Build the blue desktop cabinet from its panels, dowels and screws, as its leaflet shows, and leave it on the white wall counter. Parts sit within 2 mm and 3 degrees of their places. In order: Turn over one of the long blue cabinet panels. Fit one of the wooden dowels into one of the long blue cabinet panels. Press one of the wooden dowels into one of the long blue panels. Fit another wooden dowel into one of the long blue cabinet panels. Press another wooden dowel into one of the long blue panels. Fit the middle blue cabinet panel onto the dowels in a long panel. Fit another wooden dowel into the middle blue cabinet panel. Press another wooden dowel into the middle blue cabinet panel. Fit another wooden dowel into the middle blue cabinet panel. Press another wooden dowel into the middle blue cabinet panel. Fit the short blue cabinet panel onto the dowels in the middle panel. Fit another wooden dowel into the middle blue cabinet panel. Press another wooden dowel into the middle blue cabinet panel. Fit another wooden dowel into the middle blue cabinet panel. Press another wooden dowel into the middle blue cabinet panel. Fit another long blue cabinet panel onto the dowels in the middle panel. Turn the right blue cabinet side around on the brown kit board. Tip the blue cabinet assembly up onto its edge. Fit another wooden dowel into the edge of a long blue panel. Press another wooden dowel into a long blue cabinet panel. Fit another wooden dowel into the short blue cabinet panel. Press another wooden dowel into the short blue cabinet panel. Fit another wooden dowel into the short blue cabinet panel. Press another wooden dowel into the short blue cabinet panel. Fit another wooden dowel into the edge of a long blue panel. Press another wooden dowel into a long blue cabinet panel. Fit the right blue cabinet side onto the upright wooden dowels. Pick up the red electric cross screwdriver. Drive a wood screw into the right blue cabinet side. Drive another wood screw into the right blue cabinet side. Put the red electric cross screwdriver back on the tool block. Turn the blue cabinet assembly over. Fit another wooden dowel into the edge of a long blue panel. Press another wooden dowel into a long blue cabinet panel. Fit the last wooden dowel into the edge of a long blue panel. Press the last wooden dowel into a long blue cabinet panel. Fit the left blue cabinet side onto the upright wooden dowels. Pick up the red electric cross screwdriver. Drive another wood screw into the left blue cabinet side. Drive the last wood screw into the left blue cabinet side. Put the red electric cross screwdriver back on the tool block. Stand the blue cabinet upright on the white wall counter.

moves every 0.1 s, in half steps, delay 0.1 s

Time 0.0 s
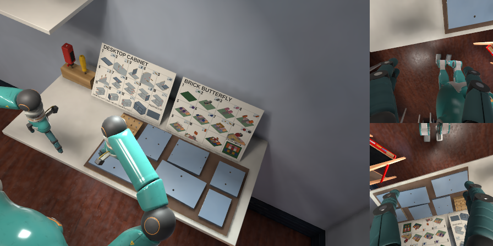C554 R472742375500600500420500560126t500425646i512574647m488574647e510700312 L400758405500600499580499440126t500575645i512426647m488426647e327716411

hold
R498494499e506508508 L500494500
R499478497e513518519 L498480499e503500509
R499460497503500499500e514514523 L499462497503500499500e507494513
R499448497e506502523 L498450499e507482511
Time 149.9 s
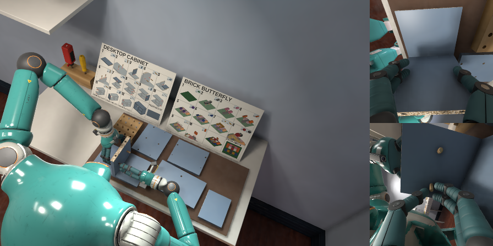C554 R471797401408501539511596524010t500486646i512515647m488511646e548794306 L462796415522597490549498587088t500553645i512449647m488448647e392695440

Rm500503501
hold
R503500499 Lt500500501
R508500496
R519500491
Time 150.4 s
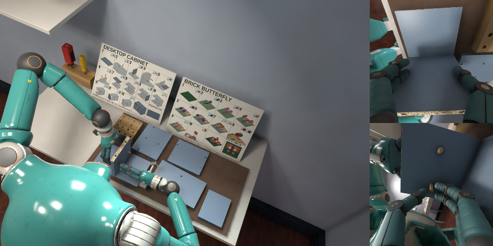C554 R472797401408501539511596524013t500484646i512515647m488514647e548794306 L462796415522597490549498587088t500553645i512449647m488448646e392695440

R526500489
R519500491
R509500497
R503500499
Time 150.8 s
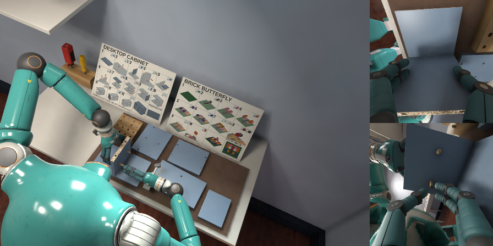C554 R476797399408501539511596524013t500484646i512515647m488514647e549793303 L462796415522597490549498587088t500553646i512449647m488448646e392695440

hold
Lt500501499
hold
R501502503
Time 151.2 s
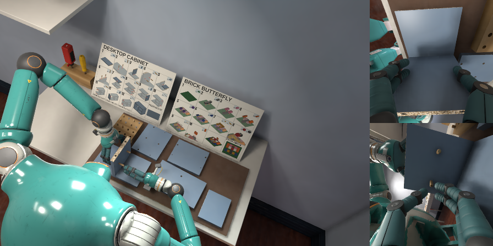C554 R476797399408501539511596524013t500484646i512515647m488514647e549793303 L462796415522597490549498587088t500553646i512449647m488448646e392695440

R504508508497502497500
R505514510498502493500
R503514509498502493500
R500508508 Lt500499500
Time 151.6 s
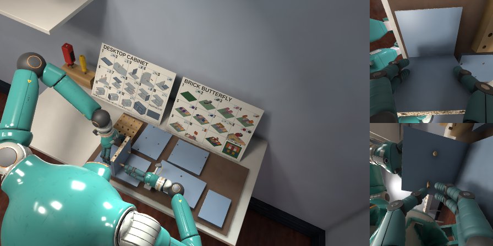C554 R477798400408504540514596523013t500484646i512515647m488514647e550793304 L462796415522597490549498587089t500554645i512449647m488448646e392695440

R498504506499502497500
R497502503
R495500503
R493500502 Lm500500501
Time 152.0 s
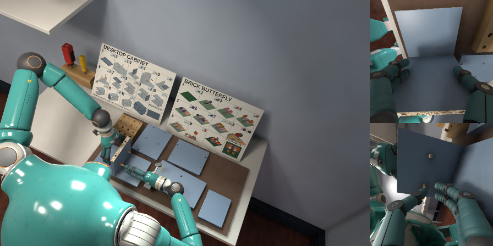C554 R477800401409506541516596522013t500484646i512515647m488514647e550792305 L462796415522597490549498587088t500553645i512449647m488448646e392695440

R493500502 L504500499t500500501
R491500503 L505500497
R488500505 L508500496m500501500
R486500504 L509500497
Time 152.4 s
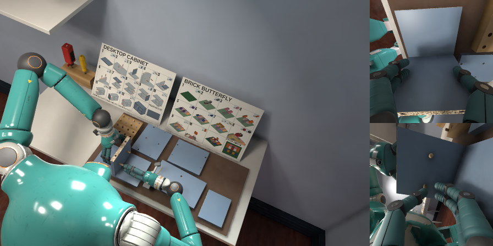C554 R475800402409506541516596522013t500485645i512515647m488514647e550793306 L462796415521597490549498587088t500553646i512449647m488447647e392695440

R486500506 L512500495
R483500507 L513500493
R481502507t500498502 L514500494m500502500
R481502509t500497502 L517500493
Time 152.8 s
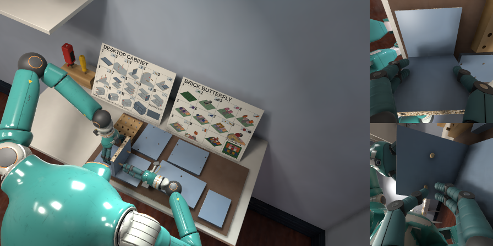C554 R474799402409506541516596522011t500486644i512515647m488514647e549793306 L463796415521597491549498587088t500553646i512449647m488447647e393695440

hold
Rt500496503
hold
Rt500495503 Lt500500499
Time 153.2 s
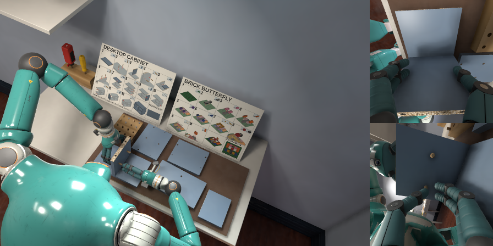C554 R474799402409505541515596522011t500486644i512515647m488514647e549793307 L463796415520598491549498587088t500553646i512449647m488447646e394695440

R486502506 L514500494m500503500
R492502504t500494504 L505500497
R503500499 L498498499
R514500494t500494503 L496498499
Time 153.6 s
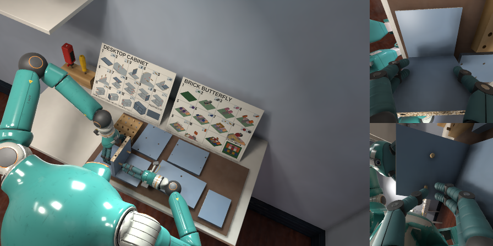C554 R474799402409505541515596522012t500486645i512515647m488514647e549793307 L463796415521597490549498587089t500553645i512449647m488448646e393695440

R526498489 L498500499m500502501
R541496483496504499500t500501499 Lt500500501
R551492478490508499500t500504498
R555484479484514497500
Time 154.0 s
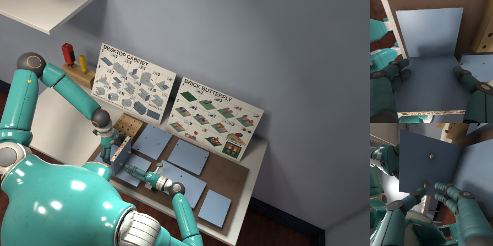C554 R479799400409506542516596521017t500481648i512515647m488514647e551791303 L462796415522597490549498587087t500553645i512449647m488449647e392695440

R552480481478518495500 Lm500501500
R550478480476520495500 Lm500499500
R550476482477522493500
R548476481477522493500
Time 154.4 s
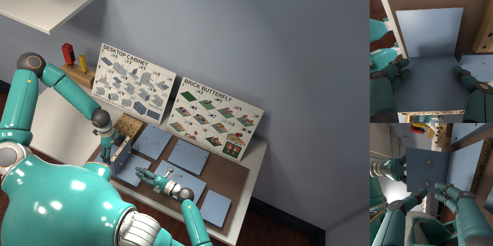C554 R491795396416516551521598504013t500484646i512515647m488514647e559780293 L462796415522597490549498587088t500553646i512449647m488449647e392695440

R547476483475522494500t500496500i500504500m500505500
R547478483476520497500t500487500i500513500m500513500
R547482483476520495500t500479500i500521500m500521500
R547486483476522495500t500475500i500526500m500526500e531392489 Lm500499499
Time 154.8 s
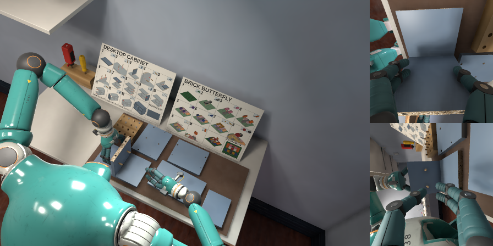C554 R503790392427532560525595479028t500477646i512522647m488522647e570756286 L462796415522597490549498587088t500553646i512449647m488449647e392695440

R545490483476522495500t500473500i500527500m500528500e524392491
R545494483476520495500t500473499i500528499m500528499
R547494483476520495500t500472499i500528499m500528499 Lm500499500
R547496483475522494500t500475498i500524498m500524498 Lm500499500
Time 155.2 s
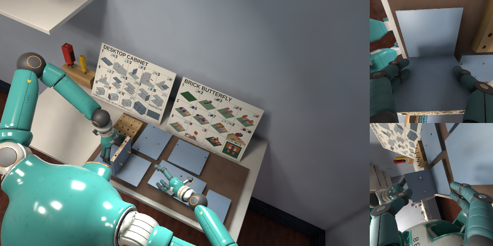C554 R512789388437545564524589461085t500448646i512550647m488550647e574739284 L462796415522597490549498587088t500553646i512449647m488448646e392695440

R545498485477520493500t500476493i500527492m500527492
R535498488483516495500t500482493
R526498491487512496500t500488494
R523500493489510496500t500493496
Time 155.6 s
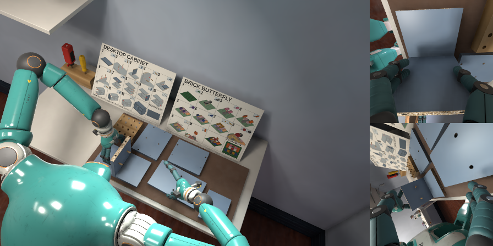C554 R522788385449558563520580443126t500418641i512581642m488581642e574718287 L462796415522597490549498587088t500553646i512449647m488448646e392695440

R521500494490508497500t500497498e492464506
R519500493490508499500t500500499e490482497
R521498492488510498500
R526498491484512497500t500501501 Lm500499501
